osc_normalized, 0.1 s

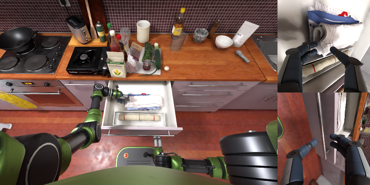R 212 -113 853, 76 -1 -65, 65 -1 76, 32, tips 0 -25 146, 12 24 147, -12 24 147. L 530 104 801, -1 -53 -85, -1 -85 53, 33, tips 0 25 146, 12 -25 147, -12 -24 146. Base. Head 0 60. Camera 99 -1 1682, 50 0 -87, 0 -100 0

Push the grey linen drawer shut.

[0.000, 0.002, 0.000, 0.000, 0.000, 0.000, 0.48, 0.000, 0.000, 0.000, 0.000, 0.000, 0.000, 0.000, 0.000, 0.000, -0.003, 0.038, 0.030, 0.046, 0.002, 0.000, 0.49, 0.000, 0.000, 0.000, 0.000, 0.000, 0.000, 0.000, 0.000, 0.000, 0.000, 0.000, 0.000, 0.000, 0.000]
